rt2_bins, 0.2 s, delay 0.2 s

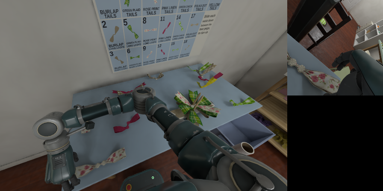R 238 226 917, -2 18 -98, -100 -8 0, 63, tips 15 8 125, 24 85 126, 6 85 126, -10 40 66, -21 39 59. Base. Head -17 49. Camera 128 -23 1408, 63 -20 -75, -30 -96 0

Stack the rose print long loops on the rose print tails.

0 129 128 117 128 128 128 118 128 129 128 128 126 128 128 126 128 128 128 128 128 128 128 128 128 128 128 128
